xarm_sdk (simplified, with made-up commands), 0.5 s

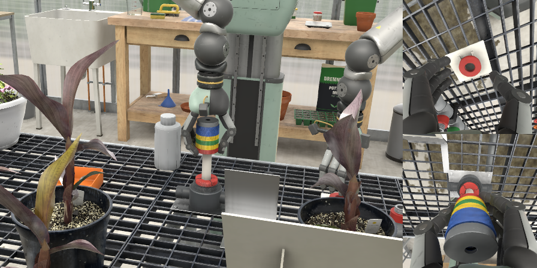R 550 -6 904, 0 0 -100, 14 -99 0, 47, tips 0 -32 145, 23 25 146, 0 33 147, -23 21 145. L 456 312 819, 0 0 -100, -91 43 0, 71, tips 0 47 145, 23 -43 147, 0 -43 147, -23 -42 147. Base. Camera 1621 217 1337, -92 -20 -34, -23 97 4
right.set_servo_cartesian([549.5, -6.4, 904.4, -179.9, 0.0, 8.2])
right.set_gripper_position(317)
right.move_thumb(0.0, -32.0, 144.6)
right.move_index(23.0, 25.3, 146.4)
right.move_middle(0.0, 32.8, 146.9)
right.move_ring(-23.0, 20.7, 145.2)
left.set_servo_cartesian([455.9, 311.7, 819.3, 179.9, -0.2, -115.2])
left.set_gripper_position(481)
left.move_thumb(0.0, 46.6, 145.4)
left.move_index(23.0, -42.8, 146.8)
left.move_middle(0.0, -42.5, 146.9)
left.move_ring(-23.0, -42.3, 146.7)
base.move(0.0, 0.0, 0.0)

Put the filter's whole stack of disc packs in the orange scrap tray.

right.set_servo_cartesian([550.0, -35.4, 945.8, -179.9, 0.3, 8.3])
right.set_gripper_position(219)
right.move_thumb(0.0, -15.9, 140.2)
right.move_index(23.0, 17.4, 144.4)
right.move_middle(0.0, 18.6, 144.0)
right.move_ring(-23.0, 17.9, 144.2)
left.set_servo_cartesian([456.2, 311.9, 817.2, 180.0, -0.1, -115.2])
left.set_gripper_position(487)
left.move_thumb(0.0, 45.5, 145.4)
left.move_index(23.0, -43.8, 146.9)
left.move_middle(0.0, -44.5, 146.9)
left.move_ring(-23.0, -44.3, 146.7)
base.move(-0.1, 0.0, 0.0)
